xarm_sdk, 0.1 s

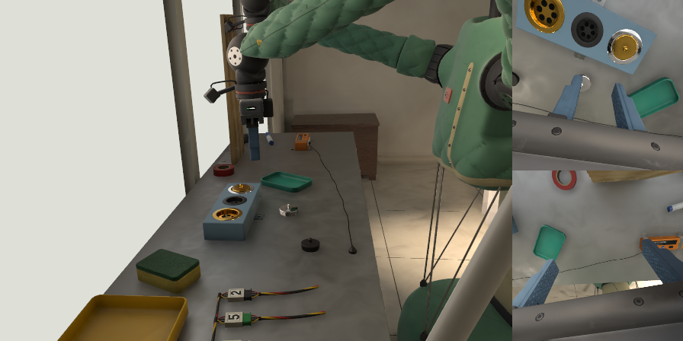R 716 -4 274, 0 0 -100, 0 -100 0, 110. L 738 340 142, -1 0 -100, 0 -100 0, 40. Camera 723 1267 407, 2 -95 -32, -100 0 -6
right.set_servo_cartesian([715.6, -3.8, 274.1, 179.9, 0.1, -0.1])
right.set_gripper_position(850)
left.set_servo_cartesian([738.3, 340.3, 141.7, -179.9, 0.5, 0.0])
left.set_gripper_position(308)

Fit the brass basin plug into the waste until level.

right.set_servo_cartesian([715.6, -2.7, 274.0, 179.9, 0.1, 0.0])
left.set_servo_cartesian([764.2, 312.0, 115.4, -180.1, 0.0, 0.0])
